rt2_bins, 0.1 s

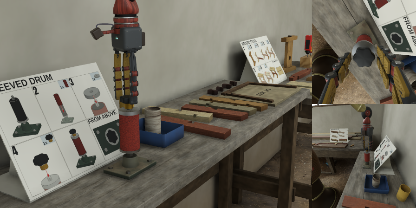R 645 291 215, 0 0 -100, 93 -37 0, 57. Camera -155 1088 475, 64 -73 -25, -75 -66 -1

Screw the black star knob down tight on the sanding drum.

0 128 128 127 129 127 169 146
